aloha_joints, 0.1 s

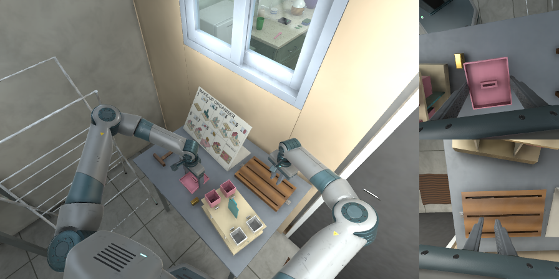R joints 104 32 -118 81 105 -72 75, 704 -238 119, 1 0 -100, 52 86 0, 27. L joints 105 29 -123 110 95 -62 54, 563 138 70, 0 -1 -100, 37 93 0, 99. Torso joints 735. Base. Camera 111 -179 1088, 55 27 -79, 43 -90 -2
[1.835, 0.503, -2.139, 1.912, 1.650, -1.079, 0.945, 0.77, 1.812, 0.554, -2.056, 1.418, 1.830, -1.251, 1.315, 0.21, 0.735, 0.000, 0.000, 0.000]

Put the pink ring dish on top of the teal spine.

[1.944, 0.463, -2.070, 1.935, 1.785, -1.159, 0.937, 0.70, 1.813, 0.555, -2.055, 1.418, 1.831, -1.252, 1.315, 0.21, 0.734, 0.000, 0.000, 0.000]
